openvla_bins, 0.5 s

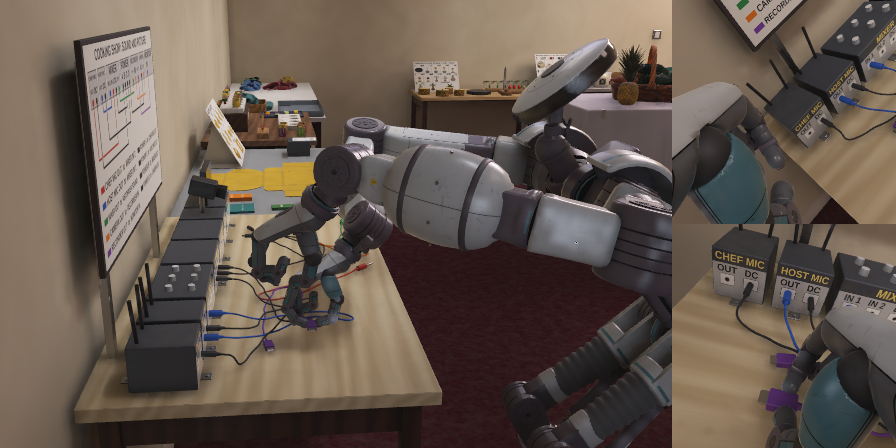R -54 220 1493, -3 100 -3, -100 -3 5, 6, tips 25 38 133, 27 73 136, 9 56 78. L -89 110 1216, 0 95 30, 96 9 -27, 5, tips 24 -40 133, 26 -77 135, 9 -54 92. Base. Camera 702, 0 -95 -30

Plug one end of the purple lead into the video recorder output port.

175 113 163 138 197 147 0 129 136 124 130 120 123 128 128 128 128 128 128 128 128 128 11 128 128 128 128 128 128 128 128 128 128 128 128
